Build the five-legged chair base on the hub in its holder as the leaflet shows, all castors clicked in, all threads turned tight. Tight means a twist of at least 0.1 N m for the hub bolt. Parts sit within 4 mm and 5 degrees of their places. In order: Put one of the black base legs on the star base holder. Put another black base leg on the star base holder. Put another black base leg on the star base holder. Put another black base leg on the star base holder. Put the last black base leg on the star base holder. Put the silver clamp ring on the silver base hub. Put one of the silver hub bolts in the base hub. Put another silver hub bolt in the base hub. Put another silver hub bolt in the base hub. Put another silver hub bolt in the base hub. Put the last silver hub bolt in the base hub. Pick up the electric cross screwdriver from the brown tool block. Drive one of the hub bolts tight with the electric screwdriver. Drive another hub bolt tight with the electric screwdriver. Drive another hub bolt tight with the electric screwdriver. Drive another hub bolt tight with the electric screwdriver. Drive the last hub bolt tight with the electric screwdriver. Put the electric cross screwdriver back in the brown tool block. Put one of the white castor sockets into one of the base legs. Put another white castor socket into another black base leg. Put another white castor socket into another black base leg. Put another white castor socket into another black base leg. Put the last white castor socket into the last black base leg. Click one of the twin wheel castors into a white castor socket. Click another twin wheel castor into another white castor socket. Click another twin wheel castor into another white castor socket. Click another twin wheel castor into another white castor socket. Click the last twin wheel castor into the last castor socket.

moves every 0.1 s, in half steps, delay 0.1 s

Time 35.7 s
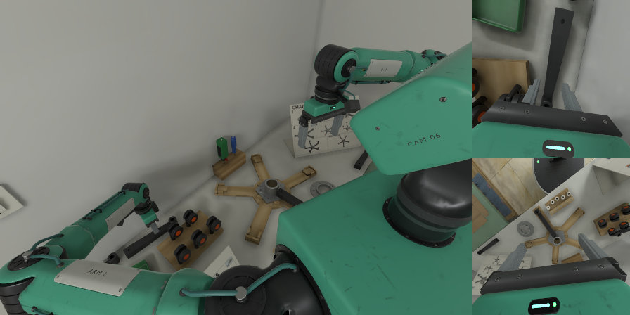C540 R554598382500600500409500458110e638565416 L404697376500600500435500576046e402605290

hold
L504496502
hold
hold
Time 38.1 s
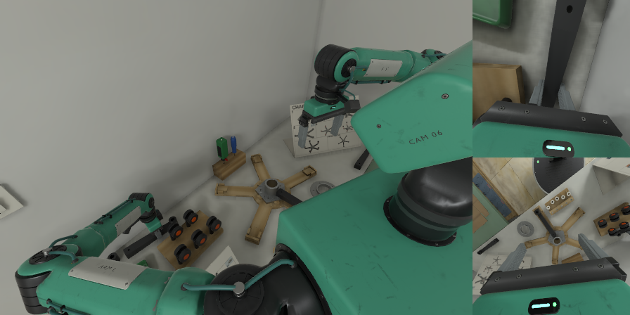C540 R554598382500600500409500458110e638564416 L404711376500600500434500575029e404611293

hold
L503476499
L502452501
L502418501
L506396500500504500500e490458483
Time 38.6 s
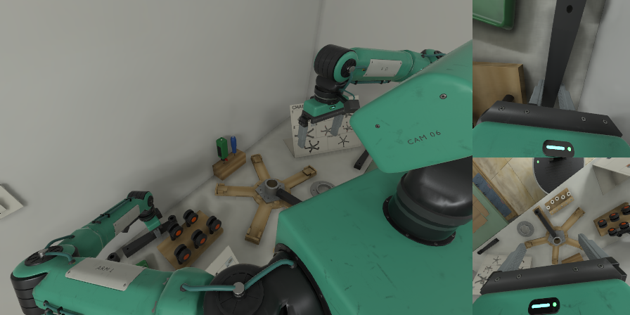C540 R554598382500600500409500458110e638564416 L404707376500600500434500575029e403609292

L524384510500516500500e492454493
L549394522498532499500e498460514
L583424536494556498500e507474546
L607460545494574498500e514486566
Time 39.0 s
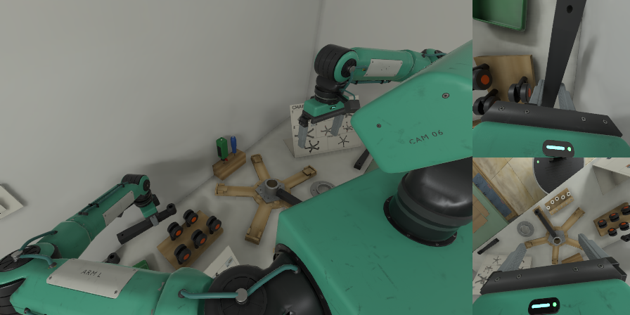C540 R554598382500600500409500458110e638564416 L409686378500600500443500582029e401600289

L622484541494586498500
L624492529494588500500
L627496517494588500500
L629498511494588500500e530502575
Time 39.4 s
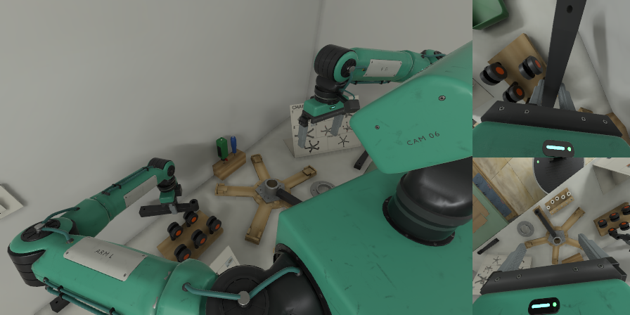C540 R554598383500600500409500458110e638565416 L432681386500600496498504600029e405598302

L626496508495586502500e534498576
L625496505495586502500e536496575
L625498501497586503500e541498575
L625496501496586505500e549500580
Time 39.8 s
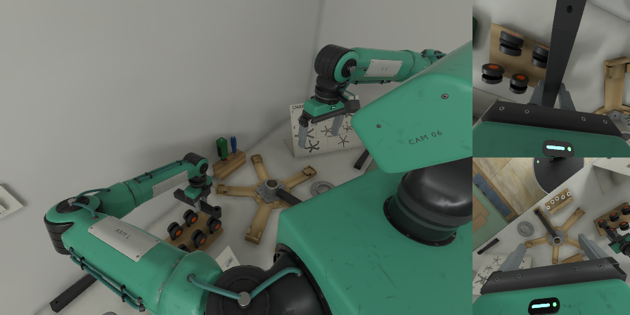C540 R554598382500600500409500458110e638564416 L458681388495600493558509581029e411598317

L626496499498586506500e557498583
L627498500498586506500e563498584
L626502499498586504500e565500578
L626510499498586504500e574508578
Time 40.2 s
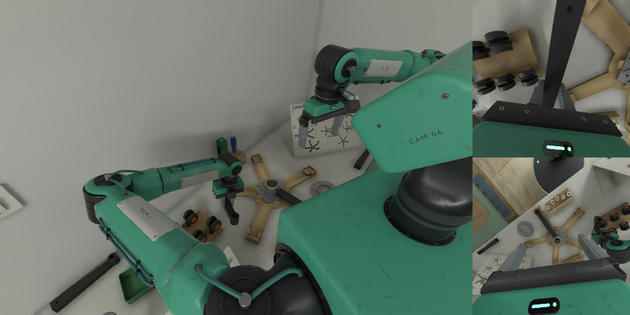C540 R554598382500600500409500458110e638564416 L484681388487599496594513531029e422598334

L621528499500584504500e578516573
L610546499502576505500e580526565
L578562499503554503500e564536545
L541568499502528501500e539542522
